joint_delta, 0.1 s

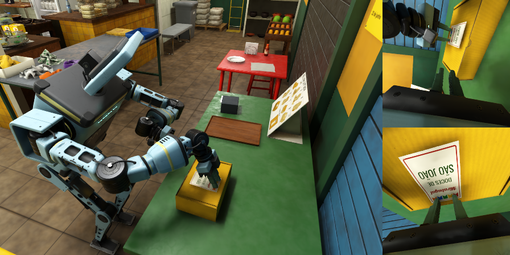R joints 118 17 -78 67 60 -84 -126, 713 -116 99, 43 -5 -90, 8 100 -2, 30. L joints 100 14 -80 120 0 -101 -12, 546 -11 145, 94 -8 -33, -33 3 -94, 14. Torso joints 316. Base. Camera 789 -763 810, -22 79 -57, 96 28 1

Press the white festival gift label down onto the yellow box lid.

R504502500509504488504501 L499588556579579494474500 B500500500
